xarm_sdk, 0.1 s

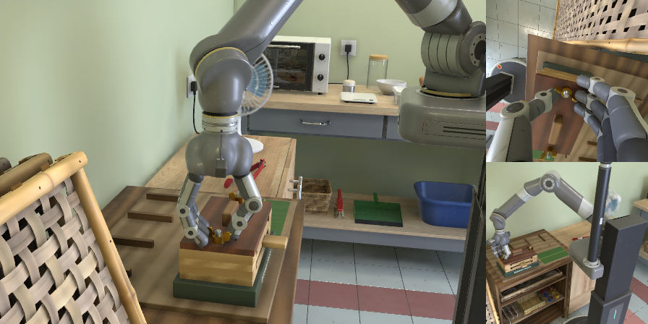R 453 482 144, 0 0 -100, 96 28 0, 29, tips 0 -27 176, 30 26 178, 0 25 177, -30 26 178. Base. Camera 185 1345 545, 24 -92 -30, -96 -26 3
arm.set_servo_cartesian([453.3, 482.4, 144.0, -180.0, 0.1, 106.3])
arm.set_gripper_position(163)
arm.move_thumb(0.0, -27.2, 175.5)
arm.move_index(30.3, 25.9, 178.3)
arm.move_middle(0.0, 25.3, 177.5)
arm.move_ring(-30.3, 26.1, 178.3)
base.move(0.0, 0.0, 0.0)

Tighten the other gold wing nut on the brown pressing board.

arm.set_servo_cartesian([453.4, 482.6, 151.8, -180.0, 0.1, 110.8])
arm.set_gripper_position(245)
arm.move_thumb(0.0, -38.2, 175.5)
arm.move_index(30.3, 35.9, 178.3)
arm.move_middle(0.0, 36.3, 177.5)
arm.move_ring(-30.3, 36.2, 178.3)
